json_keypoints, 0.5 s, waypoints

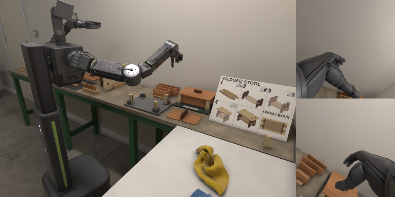R 631 -418 326, 29 23 -93, 91 23 34, 53, tips 12 6 105, 19 72 106, 5 72 105, -9 34 55, -18 33 50. L 434 256 563, 38 -92 -8, -92 -39 1, 81, tips 13 10 103, 18 -89 104, 3 -89 105, -11 -90 102, -24 -88 86. Base. Camera -382 -1261 617, 62 68 -39, 74 -67 0
{"right": {"points": [596.2, -445.3, 437.9, 598.1, -426.5, 314.0, 664.3, -409.7, 338.9], "thumb": [12.3, 6.4, 104.8], "index": [19.5, 71.8, 105.7], "middle": [5.0, 71.6, 105.2], "ring": [-8.6, 34.0, 55.1], "little": [-17.8, 32.9, 49.8]}, "left": {"points": [388.3, 365.9, 572.9, 388.0, 236.2, 563.3, 480.8, 275.0, 562.5], "thumb": [12.7, 10.3, 103.3], "index": [17.8, -89.0, 104.3], "middle": [3.3, -89.5, 105.3], "ring": [-10.6, -90.1, 102.1], "little": [-23.6, -87.9, 85.7]}, "base": [0.0, 0.0, 0.000]}

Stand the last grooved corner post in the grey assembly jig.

{"right": {"points": [597.3, -449.6, 435.8, 599.1, -430.2, 311.9, 665.4, -413.5, 336.9], "thumb": [12.6, 6.1, 104.8], "index": [19.4, 72.0, 105.7], "middle": [4.9, 71.8, 105.3], "ring": [-8.7, 34.1, 54.4], "little": [-17.4, 33.0, 49.9]}, "left": {"points": [389.4, 361.1, 574.0, 389.1, 231.4, 563.9, 481.9, 270.3, 563.3]}, "base": [29.8, -118.4, 0.093]}
